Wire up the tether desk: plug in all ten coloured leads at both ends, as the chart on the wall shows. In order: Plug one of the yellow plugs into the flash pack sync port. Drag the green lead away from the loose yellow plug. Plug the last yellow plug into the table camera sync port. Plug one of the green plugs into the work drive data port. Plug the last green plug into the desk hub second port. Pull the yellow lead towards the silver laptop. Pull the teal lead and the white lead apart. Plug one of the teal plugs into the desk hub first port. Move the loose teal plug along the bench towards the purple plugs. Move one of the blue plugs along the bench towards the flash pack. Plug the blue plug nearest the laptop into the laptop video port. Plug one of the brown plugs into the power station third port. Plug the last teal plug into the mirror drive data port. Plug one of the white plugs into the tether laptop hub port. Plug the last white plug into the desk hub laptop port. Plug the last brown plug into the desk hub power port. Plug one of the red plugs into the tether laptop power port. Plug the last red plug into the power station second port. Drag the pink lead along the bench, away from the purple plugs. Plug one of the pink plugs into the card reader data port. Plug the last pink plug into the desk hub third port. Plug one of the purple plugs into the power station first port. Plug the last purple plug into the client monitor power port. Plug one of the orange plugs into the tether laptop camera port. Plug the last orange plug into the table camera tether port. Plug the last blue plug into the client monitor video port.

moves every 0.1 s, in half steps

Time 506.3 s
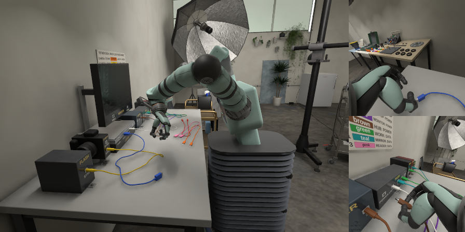C516 R457589581441581505509500600000t515529590i516546592m505538552e518511600 L482570418468587462424500565012t514478590i514443592m505463562e527505406

R465534530501506502500
R475522513
R485510506
R494502502t502520486i505480484
R500500500t501516490i504483488
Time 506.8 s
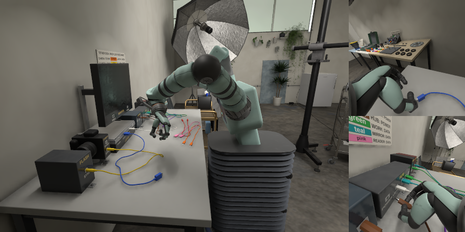C516 R450595585441580507512500599000t516529590i516547592m505538552e515517600 L481570418468587462424500565012t514478590i514443592m505463562e527505406

R501498502t501512493i503487491m500501499
Rt500510494i502489493
hold
Rm500500501
hold
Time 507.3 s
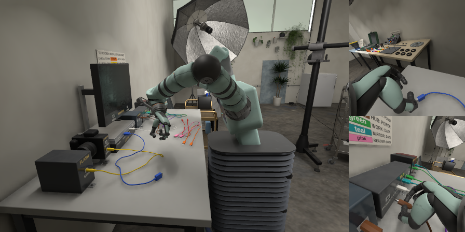C516 R450595586441580507512500599002t515528590i517546592m505538551e515517600 L481570418468587462424500565012t514478590i514443592m505463562e527505406

hold
hold
hold
hold
hold
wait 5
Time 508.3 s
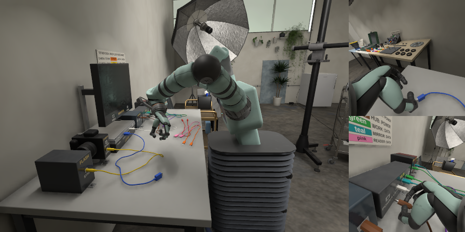C516 R450595586441580507512500599002t514528590i517546592m505538552e515517600 L481570418468587462424500565012t514478590i514443592m505463562e527505406

Rt502511494
hold
hold
R498498501499502498500
R494498500498504494500
